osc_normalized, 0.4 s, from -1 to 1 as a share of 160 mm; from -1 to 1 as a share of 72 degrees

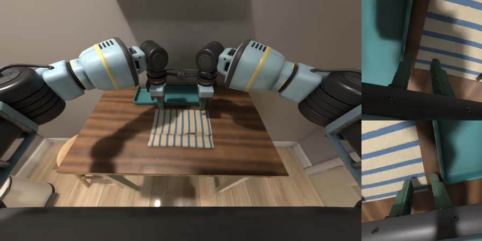R 595 -92 42, 0 -1 -100, 100 -2 0, 30. L 600 84 44, 0 1 -100, -100 1 0, 30. Base. Head 0 53. Camera 217 0 427, 60 0 -80, 0 -100 0

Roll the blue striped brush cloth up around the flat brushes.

[-0.005, -0.011, -0.173, 0.000, 0.000, 0.000, 0.46, -0.002, -0.009, -0.182, 0.000, 0.000, 0.000, 0.45, 0.000, 0.000, 0.000, 0.000, 0.000]
